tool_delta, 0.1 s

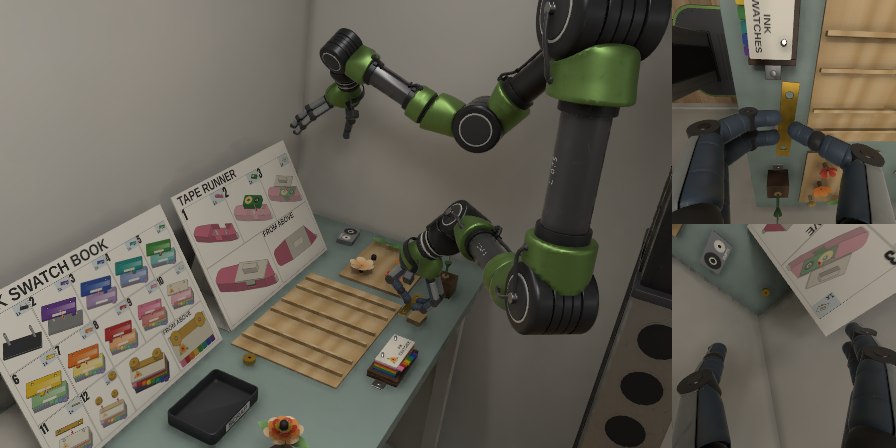R 19 552 1561, -38 89 24, -84 -22 -49, 126, tips 0 -75 146, 12 74 147, -12 74 147. L 230 774 1160, -2 100 6, -86 -5 52, 6, tips 0 12 129, 12 -11 131, -12 -11 131. Base. Camera 1675, 4 46 89, 100 -9 0

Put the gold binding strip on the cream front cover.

R500500500t500500500i500500500m500500500 L567494497501501495494t500497499i500502499m500504499 B500500500
